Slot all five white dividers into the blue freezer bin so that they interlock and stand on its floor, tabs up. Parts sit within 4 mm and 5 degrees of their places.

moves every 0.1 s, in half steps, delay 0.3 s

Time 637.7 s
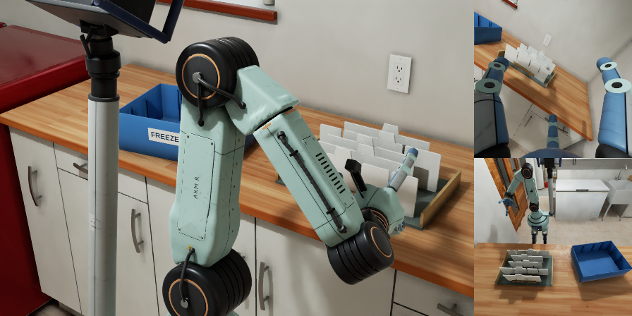C527 R562643507534509594594504466142t500418647i571541647m429541647e489581491

hold
R500494500
R500480500e500482500
R501462502e501462497
R502450504e499450498
R502448504500500500500e497450499
R500450500502500499500e500450496
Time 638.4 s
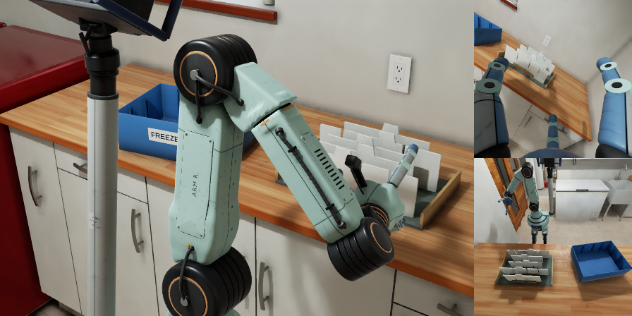C527 R562639507534509594594504466142t500418647i571541647m429541647e488580491

R500456500e505450493
R500464500e506450490
R500474500498500501500e511452487
R499490498e510470488
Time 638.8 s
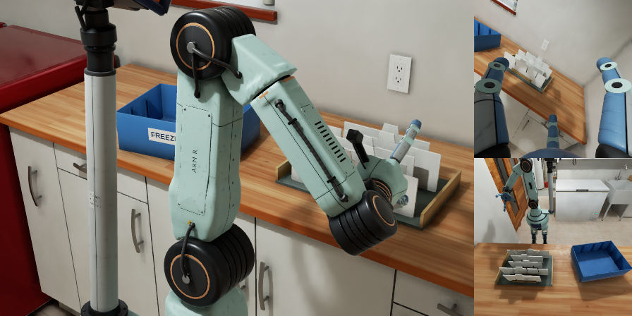C527 R562628507534508594594504466142t500418647i571541647m429541647e488569491

hold
hold
hold
hold
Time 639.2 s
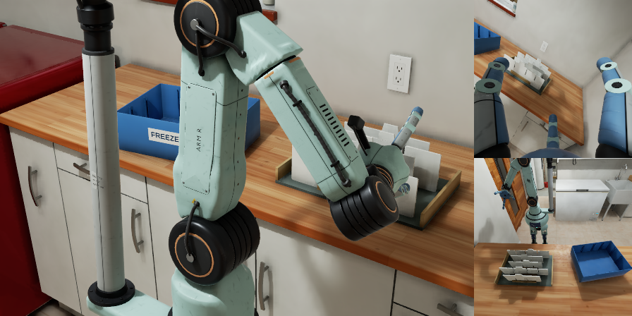C527 R562623507534509594594504466142t500418647i571541647m429541647e490560488

hold
B504502500
B510507500
B517513500
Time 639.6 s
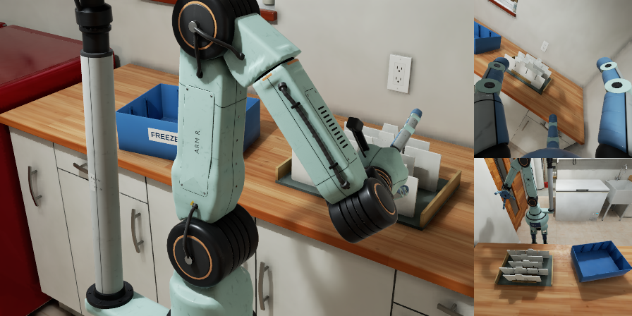C527 R562624507534509594594504466142t500418647i571541647m429541647e490560488

B524519500
B531523500
B537527500
B541531500
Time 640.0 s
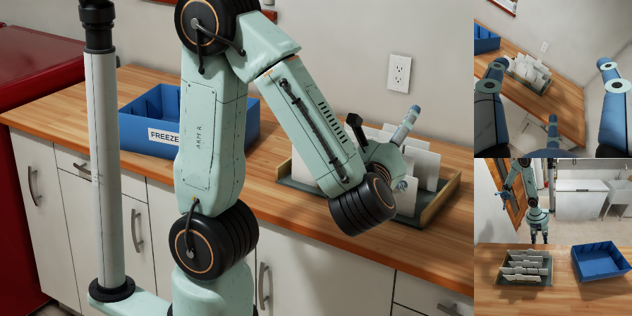C527 R562624512534509594594504466142t500418647i571541647m429541647e490560493

B544533500
B547535500
B548536500
B549536500
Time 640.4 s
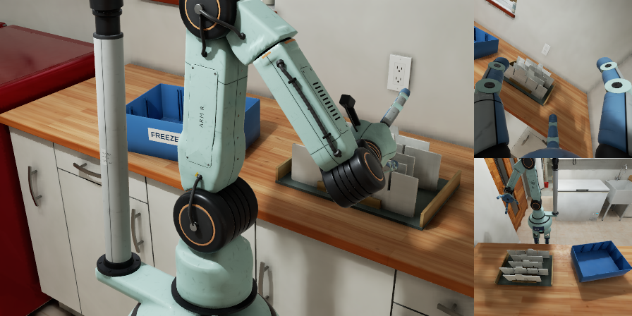C527 R562624534534509594594504466142t500418647i571541647m429541647e490560512

B548535501
B546534501
B542532500
B537528500
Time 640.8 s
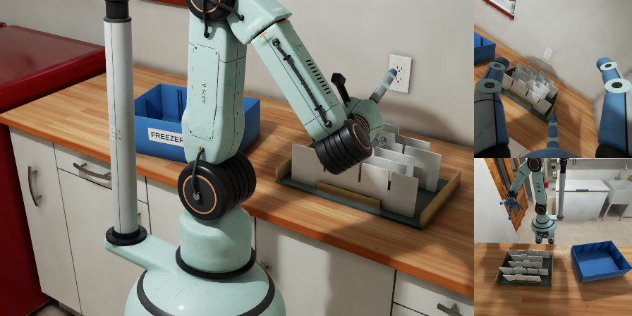C527 R562624560534509594594504466142t500418647i571541647m429541647e490560538

B533524500
B526519500
B519515500
B512510500
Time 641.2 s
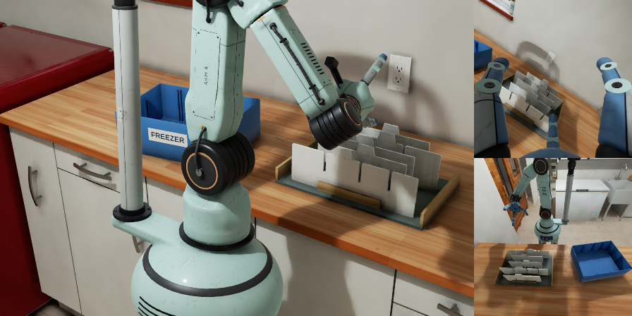C527 R562624583534509594594504466142t500418647i571541647m429541647e490560561

hold
hold
hold
R500502504495494503500t500512500i490494500m510494500 B501500500
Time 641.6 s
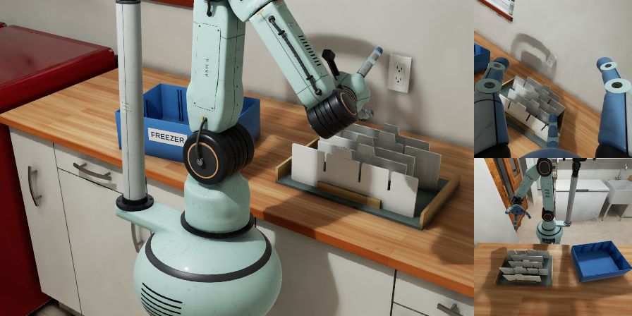C527 R562624592534509594594504466142t500418647i571541647m429541647e490560573

R500506518489486506500
R501516529481472510500t500511500i490495500m509495500
R501528531470460516500t500507499i491495499m509495499
R503538532461452516500t500506500i491495500m509495500
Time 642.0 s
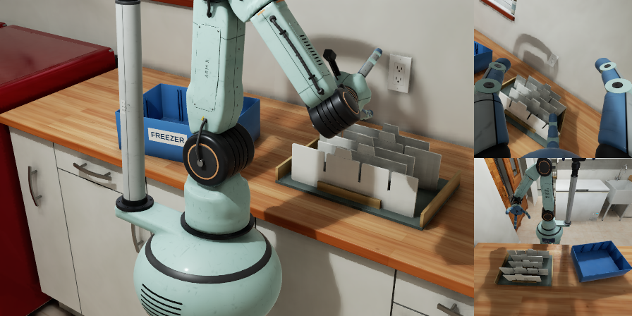C527 R562624592530512594595504469136t500424647i566538647m434538647e490560573

R507544535455450512500t500505500i491494500m509495500
R513550534452448507500t500506500i490494500m510494500
R518552529449450502500t500507500i490494500m510494500
R528554528447450494500t500508500i490495500m510494500
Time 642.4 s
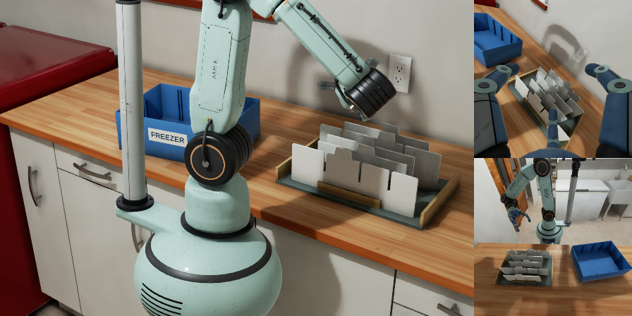C527 R562632600499536593599510497111t500435647i554531647m446531647e495561571

R539554532448452487500t500508500i490494500m510494500
R552556538451452480500t500508500i490494500m510494500
R561554547453454475500t500508500i490494500m510494500
R570552560456454467500t500508500i490494500m511494500
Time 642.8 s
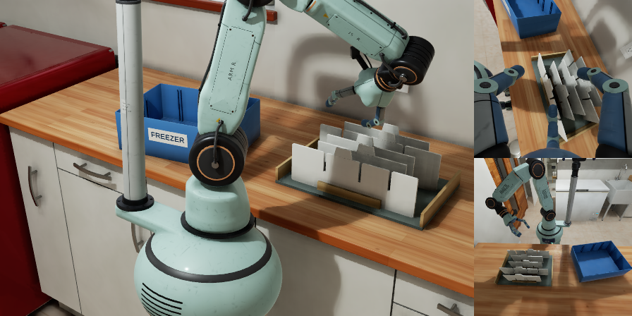C527 R566644606468568565594515530089t500443647i543525647m457525647e506562571

R575548574462454461500t500511500i495497500m505497500
R575542587467456459500t500512500i495497500m505497500
R568534595474462459500t500512500
R554526591483468464500t500503499i493496498m507496498
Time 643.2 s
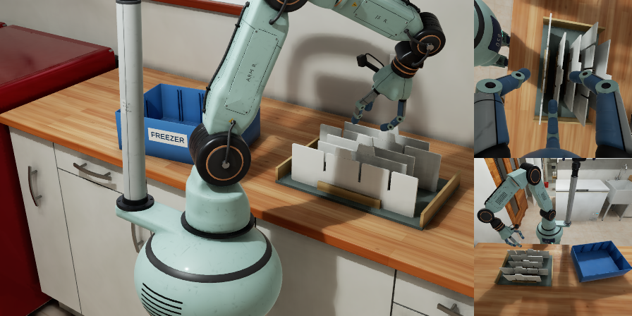C527 R577655614466589530583514554068t500451647i533519647m467519647e519567579

R541518578490476469500t500512496i482490493m518490493
R526512554495484478500t500505499i495497498m505497498
R515508533497490486500t500512497i490494496m510494496
R507506519t500497502i510506504m490506504
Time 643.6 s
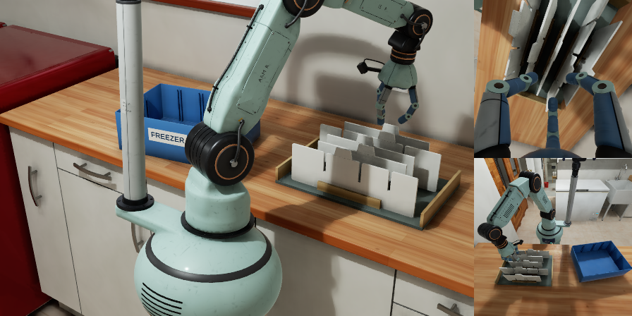C527 R593664635490599503565504576049t500464646i527515646m473515646e527574592

R503504510500498496500
R500502504
Ri505503501m495503501
hold
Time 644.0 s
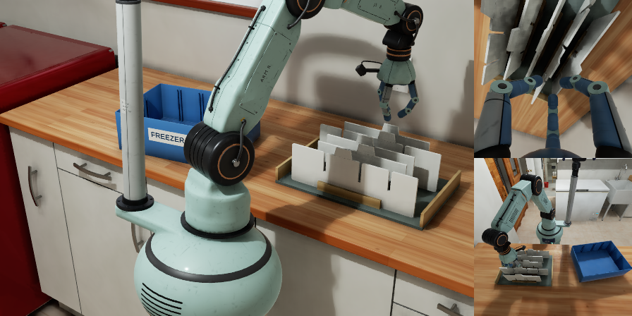C527 R596666642499600500560501580035t500471645i521512644m479512644e528576597

R502500499
hold
hold
hold
R496510502t500511500i490494500m510494500
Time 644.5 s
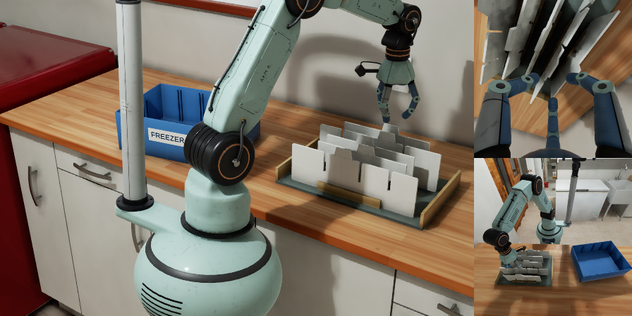C527 R596666643500600500560500580049t500467646i528516647m472516647e527576597

R495524503501500502500t500512500
R492540506t500512500i489494500m511494500
R490550507503500501500t500504499i495497498m505497498
R491550505t500513494i482490491m518490491
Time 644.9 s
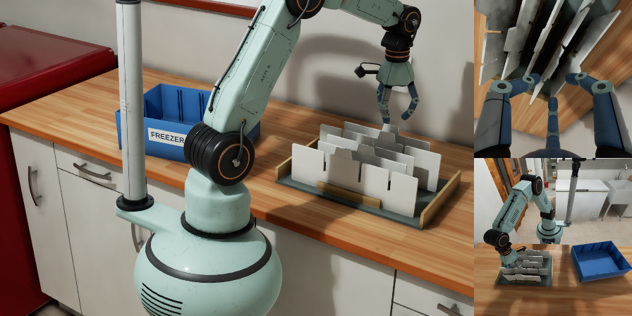C527 R596668643500600500560500580041t500472647i525514647m475514647e528576597

R495542503t500504499i494497498m506497498
R498534501t500513495i485491492m515491492
R500526500t500496504i507504505m493504505
R500514500t500499501i501500501m499500501
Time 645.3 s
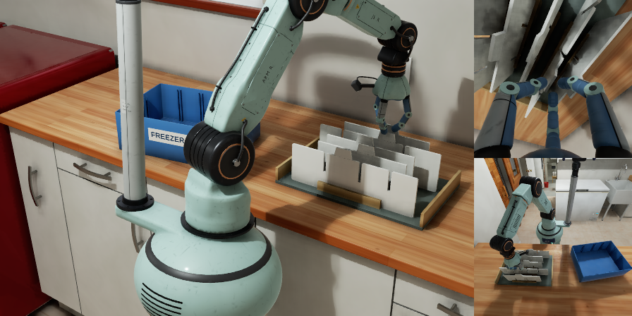C527 R594678644499600501560500580012t500484644i511507643m489507643e529578599

R500506500t500503498i497497499m503497499
Rt500497501i505503502m495503502
Rm494503503
Rt500495503i509505504m491505504
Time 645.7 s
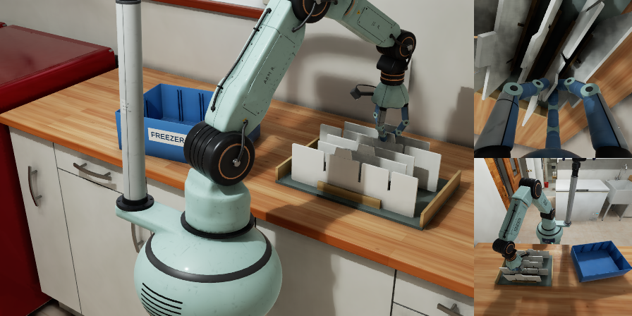C527 R594682644499600501560500580011t500485645i511506644m489506644e531579600

Rt500498501i504502502m496502502
hold
hold
hold
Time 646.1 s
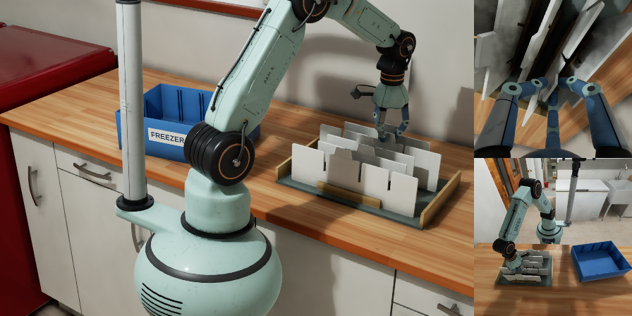C527 R594682644499600501560499580020t500482647i515509646m485509647e531579600

hold
hold
hold
hold
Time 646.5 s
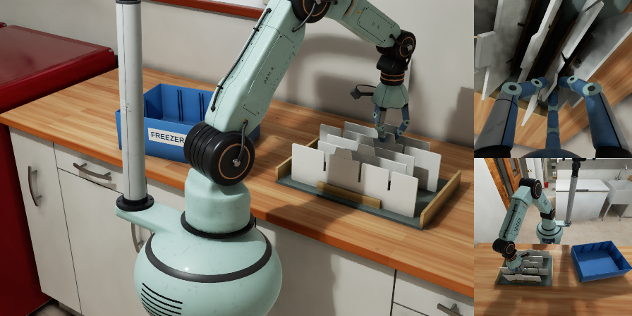C527 R594682644499600501560499580021t500482647i516509647m484509647e531579600

hold
hold
Rt500502500i498499500m503498500
Rt500505500i495497500m505497500
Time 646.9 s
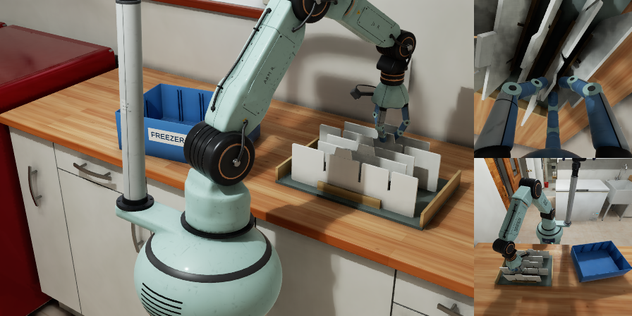C527 R594682644499600501560499580021t500482647i516509647m484509647e531579600

hold
Rt500505500i495497500m505497500
Rt500505500i495497500m505497500
Rt500505500i495497500m505497500
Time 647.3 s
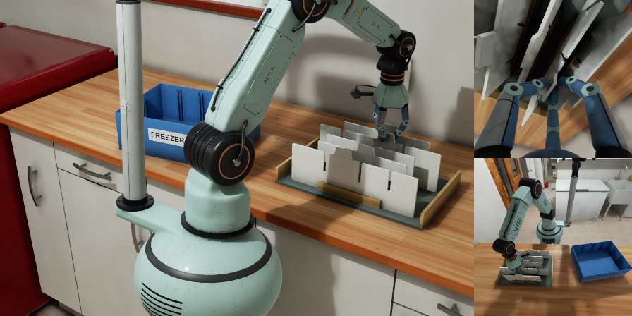C527 R594682644499600501560499580015t500485647i514508647m487508647e531579600

Rt500500499i499499499m506496499
Rt500503499i497498498m503497498
Rt500509495i490493493m510493493
Rt500516492i483490489m516490488
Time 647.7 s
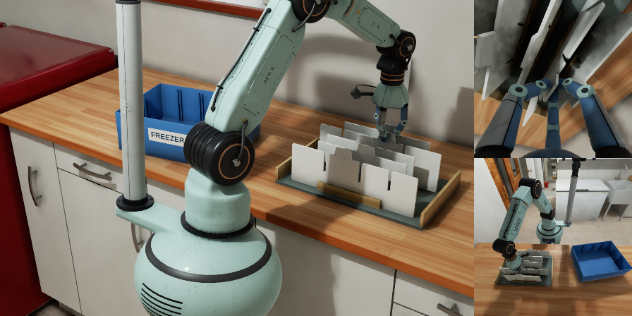C527 R594682644499600501560499580007t500488648i509506648m491506648e531579600

Rt500518490i480488486m520487485
Ri482488487m518488486
Ri483489488
Ri483489487m517488487
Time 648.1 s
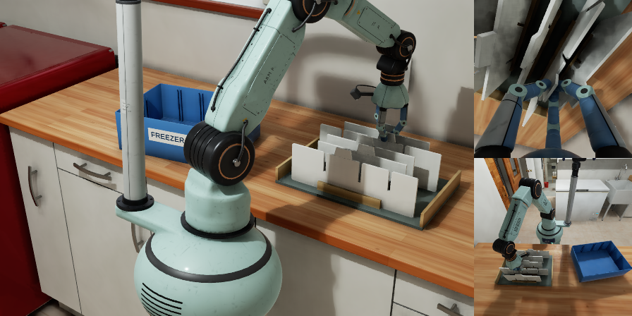C527 R594682644499600501560499580002t500489647i506505645m494505646e531579600

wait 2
R500492500
R500482500
R500466500
R500454500
R500436500
R502418499
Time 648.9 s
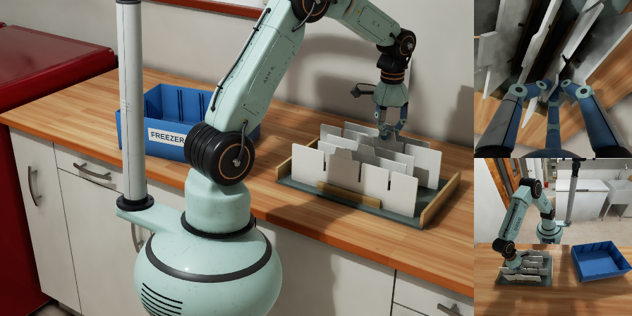C527 R594681644499600501560499580001t500489647i505505645m494505646e530579600

R501408497t500517490m518488486
R502406499t500517491
R500412500
R500422500
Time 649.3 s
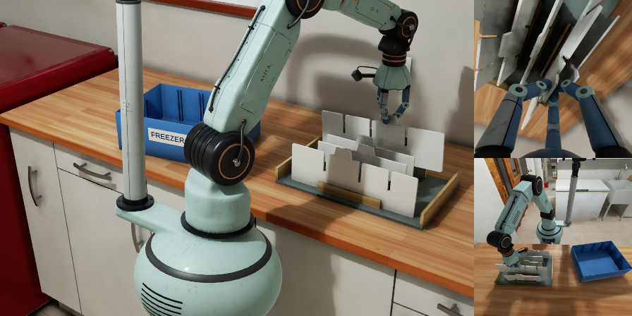C527 R595670644500600501560499580001t500489647i505505645m494504646e527575597

R502442499
R502462499
R500480500
hold
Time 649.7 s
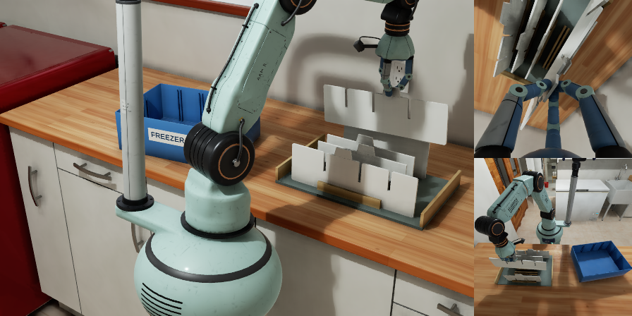C527 R595648644500600501560499580001t500489647i505505645m494504646e523573595

hold
R488500506
R473500514
R448498530
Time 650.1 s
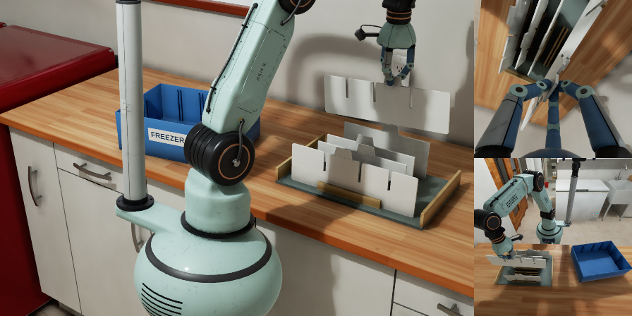C527 R595643644499600501560499580001t500489647i505505645m494504646e523573594

R423498543
R402498554500498500500
R389500560498494501500
R383500566499492503500
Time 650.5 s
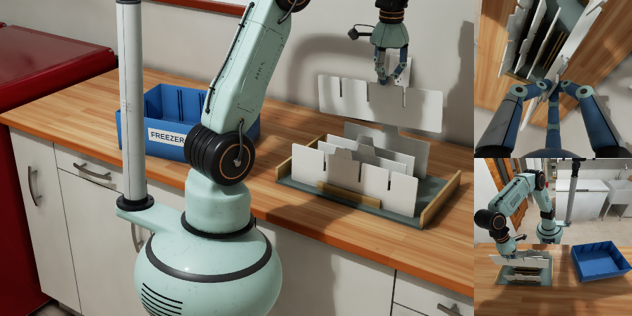C527 R589643647499600501560499580001t500489647i505505645m494504646e520571594

R383498566499494503500
R385498565499494503500
R383498566499494503500
R383500566500494504500
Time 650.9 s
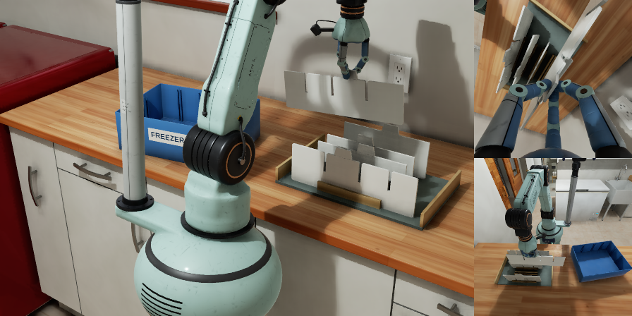C527 R566643660499600500557500582001t500489647i505505645m494504646e510568595

R385500565500494504500
R385500565499494503500
R385500565499492503500
R384498567501492502500
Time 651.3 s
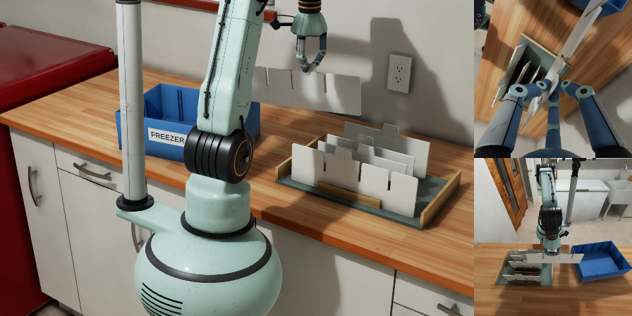C527 R540643674498600499553502585001t500489647i505505645m494504646e503567597

R386500566501494502500
R383500566499494503500
R385500565500494504500
R391500564500494504500
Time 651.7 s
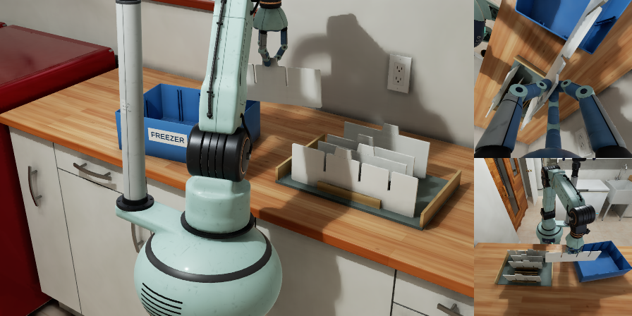C527 R515643688498600498549503587001t500489647i505505645m494504646e497569605

R401500556
R419502547501498502500
R434506537
R455506526
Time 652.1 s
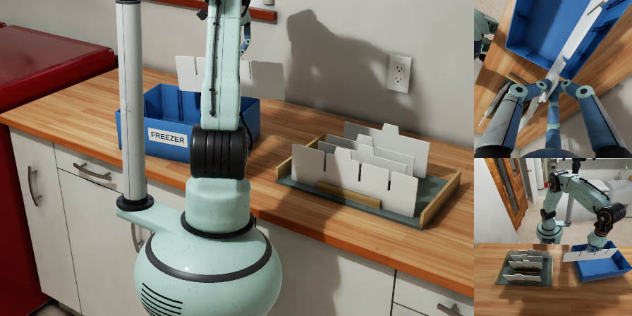C527 R490643701497600497545504589001t500489647i505505645m494504646e491575616

R471506518
R482504509
R489502506
R493502504
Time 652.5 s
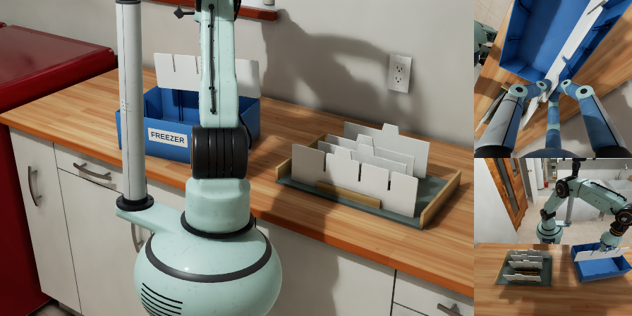C527 R475644709496600497544505590001t500489647i505505645m494505646e485580625

R491502505
R491502505
R491502505
R493502504
